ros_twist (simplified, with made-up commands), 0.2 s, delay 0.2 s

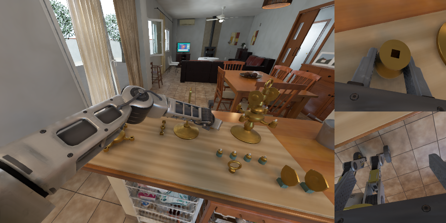R 340 -300 217, 0 0 -100, 0 -100 0, 110. L 687 -34 38, 71 -28 -64, -37 -93 0, 39. Base. Head 20 31. Camera 125 31 429, 80 30 -52, 35 -94 0

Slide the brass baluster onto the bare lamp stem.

right_twist: {linear: {x: 0.000, y: 0.000, z: 0.000}, angular: {x: 0.00, y: 0.00, z: 0.00}}
right_gripper: {position: 0.110}
left_twist: {linear: {x: -0.049, y: 0.053, z: 0.217}, angular: {x: 0.00, y: 0.00, z: 0.43}}
left_gripper: {position: 0.029}
cmd_vel: {linear: {x: 0.000, y: 0.000}, angular: {z: 0.00}}
head: {pan: 0.00, tilt: 0.00}
